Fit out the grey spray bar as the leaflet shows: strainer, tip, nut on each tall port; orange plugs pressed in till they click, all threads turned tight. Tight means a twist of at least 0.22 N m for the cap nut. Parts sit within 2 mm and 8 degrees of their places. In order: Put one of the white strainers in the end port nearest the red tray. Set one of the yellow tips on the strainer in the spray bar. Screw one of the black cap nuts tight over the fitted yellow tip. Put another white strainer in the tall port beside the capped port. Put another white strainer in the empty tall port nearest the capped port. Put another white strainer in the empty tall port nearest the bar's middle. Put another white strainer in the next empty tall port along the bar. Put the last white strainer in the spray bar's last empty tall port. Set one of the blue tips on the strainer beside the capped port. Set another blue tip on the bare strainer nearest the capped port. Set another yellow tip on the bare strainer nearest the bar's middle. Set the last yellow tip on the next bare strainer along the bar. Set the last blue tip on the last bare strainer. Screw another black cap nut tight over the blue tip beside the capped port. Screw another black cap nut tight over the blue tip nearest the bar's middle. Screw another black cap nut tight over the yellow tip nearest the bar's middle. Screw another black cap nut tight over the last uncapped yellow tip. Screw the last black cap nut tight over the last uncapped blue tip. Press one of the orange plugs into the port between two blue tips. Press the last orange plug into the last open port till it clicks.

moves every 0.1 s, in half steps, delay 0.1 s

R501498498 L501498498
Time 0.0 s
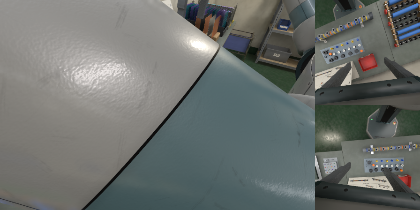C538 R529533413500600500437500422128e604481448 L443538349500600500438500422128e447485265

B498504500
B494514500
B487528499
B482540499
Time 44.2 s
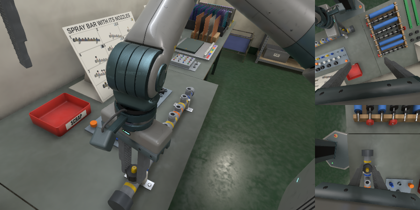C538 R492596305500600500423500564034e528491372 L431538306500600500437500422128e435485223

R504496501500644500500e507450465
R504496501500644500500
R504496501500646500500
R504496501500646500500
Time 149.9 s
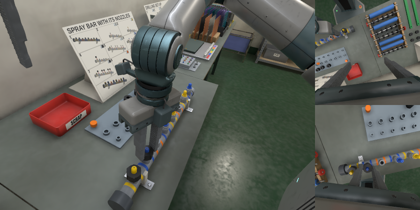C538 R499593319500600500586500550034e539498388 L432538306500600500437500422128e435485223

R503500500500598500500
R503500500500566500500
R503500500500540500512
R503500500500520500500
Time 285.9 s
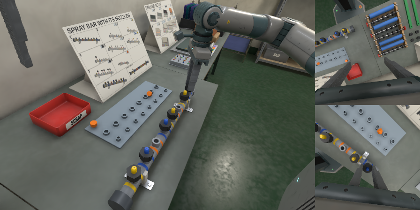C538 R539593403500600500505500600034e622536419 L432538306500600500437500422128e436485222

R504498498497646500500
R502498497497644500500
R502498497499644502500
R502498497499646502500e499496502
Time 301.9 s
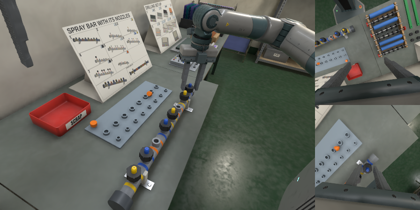C538 R539595403500600499597500526046e622537419 L432538307500600500437500422128e436485222

R501498498502354501500
R501498498500354500500e494500501
R500498497500352500500
R500498497500352500500
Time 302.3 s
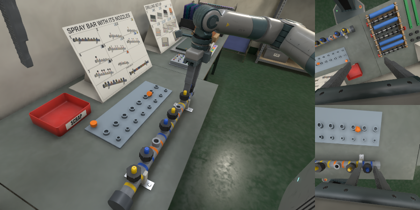C538 R539595403500600500546500589046e622538419 L432538306500600500437500422128e436485222

R501498498500354500500
R501498498500354500500e494500501
R501498498500354500500
R501496498500354500500
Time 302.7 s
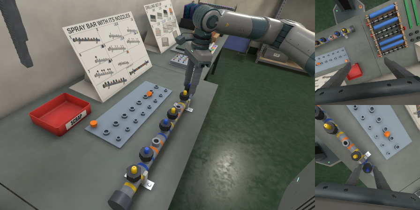C538 R539595403500600500464500593046e622538419 L432538306500600500437500422128e436485222

R501498498500354500500
R501498498500354500500e494500501
R500498497500354500500
R500496497500354500500
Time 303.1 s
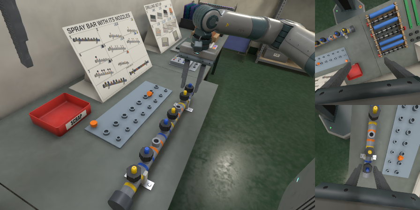C538 R539595403500600500407500536046e622538419 L432538306500600500437500422128e436485223

R502498497500352500500
R501498498500352500500e497500500
R501498498500354500500
R501498498500354500500
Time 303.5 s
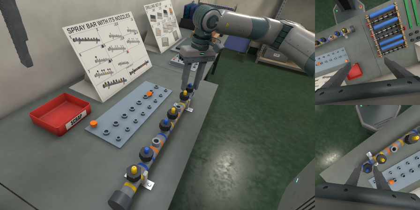C538 R539595403500600500411500455046e622538419 L432538307500600500437500422128e436485223

R501498498500358500500
R501498498500376500500
R500498497500400500500
R500502497500432500500
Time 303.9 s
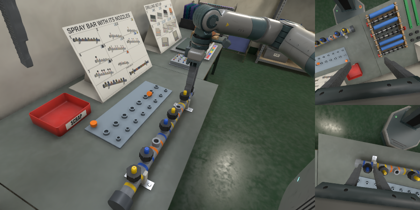C538 R539595403500600500467500406046e622538419 L432538307500600500437500422128e436484222

R500504497502460501500e497498500
R501502498502480501500
R501500498
R501498498500498500500
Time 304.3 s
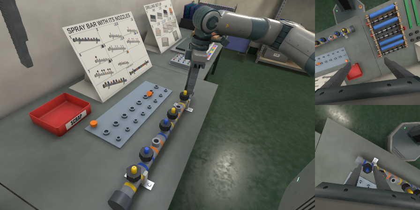C538 R539596403500600500491500400046e622538419 L432538306500600500437500422128e436485222

R501498498500500500460
R501498498500500500460
R501498498500500500460
R501498498500500500490
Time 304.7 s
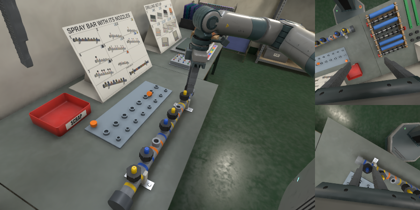C538 R539596403500600500492500400034e622538419 L432538306500600500437500422128e436485222

R501498498500500500490
R501498498500500500490
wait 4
R501498498500548500500
R501498498500594500500
R501498498500630500500
R501498498500640500500e494498501
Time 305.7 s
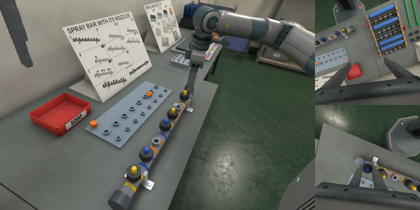C538 R539596403500600500471500404034e622538419 L432538306500600500437500422128e436485222

R501498498500644500500
R501498498500646500500
R501498498500646500500
R501498498500646500500e497498500
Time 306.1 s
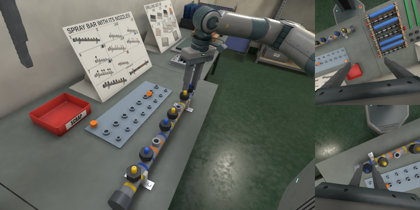C538 R539596403500600500411500455034e622538419 L432538306500600500437500422128e436485223

R501498498500646500500
R501498498500646500500
R501496498500646500500
R501496498500646500500e494498501
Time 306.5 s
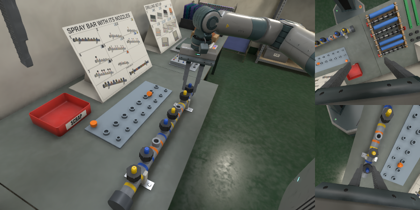C538 R539596403500600500407500536034e622538419 L432538306500600500437500422128e436484222

R501496498500646500500
R501496498500646500500
R501496498500646500500e494496501
R501496498500644500500
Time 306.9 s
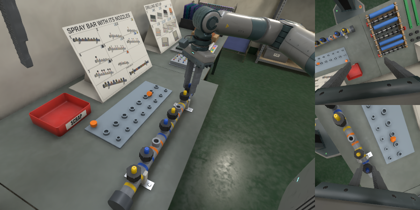C538 R539596403500600500463500593034e622538419 L432538306500600500437500422128e436485222

R501496498500632500500
R501496498500614500500
R501496498500590500500
R501496498500572500500
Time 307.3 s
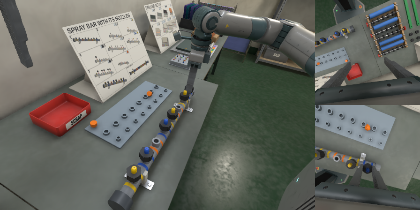C538 R539596403500600500537500593034e622538419 L432538306500600500437500422128e436485222

R501496498500556500500
R501496498500544500500
R501496498500530500500
hold
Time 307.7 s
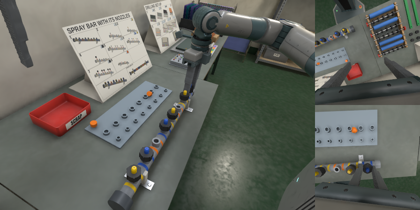C538 R539596403500600500564500576034e622538419 L432538306500600500437500422128e436485222

hold
hold
hold
R501496498500508500511
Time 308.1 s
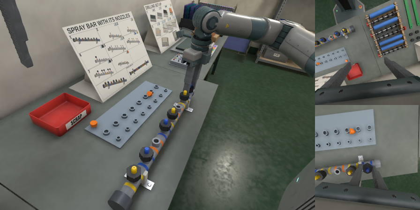C538 R539596403500600500569500573035e622538419 L432538306500600500437500422128e436485222

hold
hold
hold
R500492497
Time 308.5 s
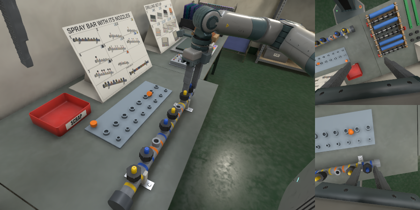C538 R539596403500600500571500571046e622538419 L432538307500600500437500422128e436485223

R500478497e496486502
R500460497
R500440497
R486428489
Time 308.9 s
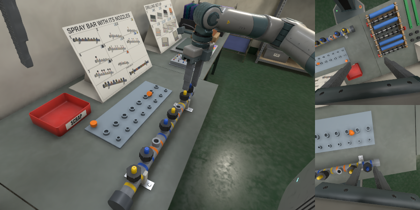C538 R539592403500600500571500570046e622536419 L432538306500600500437500422128e436485223

R463420479
R435426463500500500491
R409438451
R390456439
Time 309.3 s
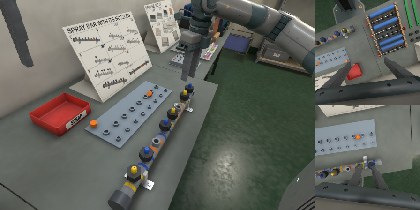C538 R532580399500600499571501570037e615532420 L432538307500600500437500422128e436485223

R381470435
R377482431e358474485
R376492428e364462477
R375498430e367460469
